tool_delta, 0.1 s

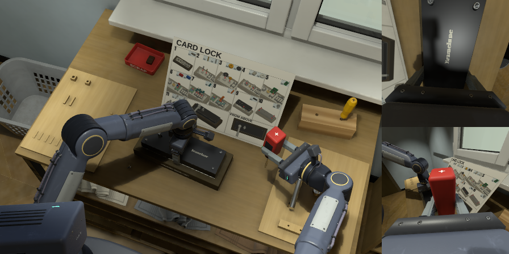R 240 1131 578, -63 31 71, 74 -1 67, 42. L -15 1344 675, 0 100 0, -43 0 -91, 92. Base. Camera 1413, 1 87 49, 100 -1 0

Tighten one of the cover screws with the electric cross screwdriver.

R501500500500500500490 L500500501500500500490
